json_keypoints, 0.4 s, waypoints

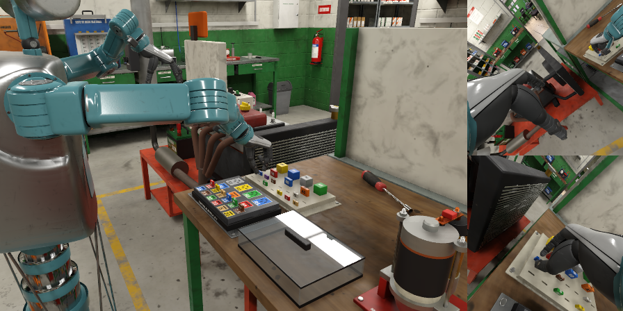R 647 -101 40, 8 0 -100, 100 0 8, 4, tips 15 33 125, 16 61 125, 6 43 74. L 443 186 288, 0 0 -100, -100 0 0, 96, tips 15 12 123, 21 -106 124, 4 -106 125. Base. Camera 72 -958 480, 45 82 -36, 87 -49 -2
{"right": {"points": [636.7, -100.1, 159.5, 634.5, -100.6, 38.9, 658.8, -100.6, 40.9], "thumb": [15.4, 32.7, 124.7], "index": [15.8, 61.1, 125.4], "middle": [6.4, 43.2, 73.7]}, "left": {"points": [442.6, 186.4, 408.3, 384.6, 186.4, 288.3, 500.6, 186.5, 288.3], "thumb": [15.2, 12.0, 123.1], "index": [21.2, -105.7, 124.2], "middle": [4.1, -106.2, 125.3]}, "base": [0.0, 0.0, 0.000]}

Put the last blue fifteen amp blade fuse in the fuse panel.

{"right": {"points": [636.2, -100.0, 155.5, 636.2, -100.6, 35.0, 657.1, -100.6, 36.8], "thumb": [15.4, 36.7, 124.7], "index": [15.8, 58.0, 125.5], "middle": [6.4, 43.0, 73.8]}, "left": {"points": [442.6, 186.4, 407.3, 384.6, 186.3, 287.3, 500.6, 186.4, 287.2]}, "base": [-0.1, 0.2, 0.000]}
